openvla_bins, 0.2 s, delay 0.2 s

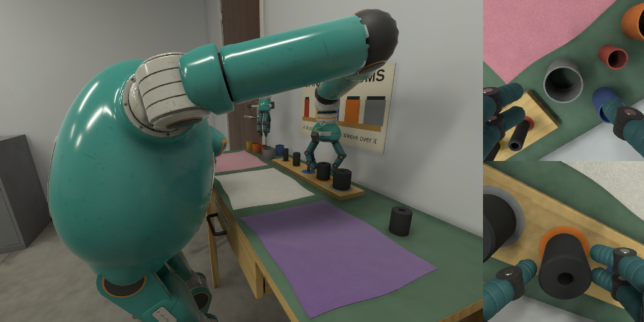R 272 18 745, 7 94 32, -75 -17 64, 47, tips 0 -32 145, 12 31 147, -12 32 147. L 113 -137 1047, 6 96 28, 34 -28 90, 69, tips 0 44 145, 12 -43 146, -12 -42 147. Base. Camera 1160, -5 -96 -28

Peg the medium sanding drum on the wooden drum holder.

128 120 126 128 128 128 101 128 128 128 128 128 128 128 128 128 128 128 128 128 128 128 141 128 128 128 128 128 128 128 128 128 128 128 128
